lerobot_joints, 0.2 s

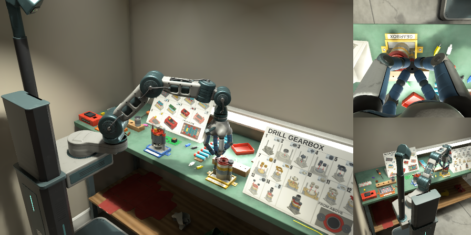R joints 63 -4 36 68 0 76 -104, 375 -550 132, 0 0 -100, 71 70 0, 19, tips 0 -19 157, 19 0 157, 0 20 157, -19 0 157. Torso joints 577. Base. Camera -603 -1081 791, 72 56 -41, 62 -78 1
{"j1.pos": 63.0, "j2.pos": -3.7, "j3.pos": 35.9, "j4.pos": 68.4, "j5.pos": -0.3, "j6.pos": 75.9, "j7.pos": -103.6, "grip.pos": 12, "thumb_x.pos": 0.0, "thumb_y.pos": -18.6, "thumb_z.pos": 157.4, "index_x.pos": 19.1, "index_y.pos": 0.0, "index_z.pos": 157.1, "middle_x.pos": 0.0, "middle_y.pos": 19.8, "middle_z.pos": 156.8, "ring_x.pos": -19.4, "ring_y.pos": 0.0, "ring_z.pos": 157.0, "t1.pos": 576.8, "forward.pos": 0.0, "left.pos": 0.0, "turn_left.pos": 0.0}

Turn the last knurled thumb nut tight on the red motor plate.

{"j1.pos": 63.0, "j2.pos": -3.7, "j3.pos": 36.3, "j4.pos": 69.2, "j5.pos": -0.3, "j6.pos": 74.8, "j7.pos": -103.6, "grip.pos": 3, "thumb_x.pos": 0.0, "thumb_y.pos": -11.0, "thumb_z.pos": 154.0, "index_x.pos": 7.2, "index_y.pos": -1.0, "index_z.pos": 151.2, "middle_x.pos": 0.0, "middle_y.pos": 9.2, "middle_z.pos": 152.1, "ring_x.pos": -8.3, "ring_y.pos": -1.0, "ring_z.pos": 152.0, "t1.pos": 576.8, "forward.pos": 0.0, "left.pos": 0.0, "turn_left.pos": 0.0}
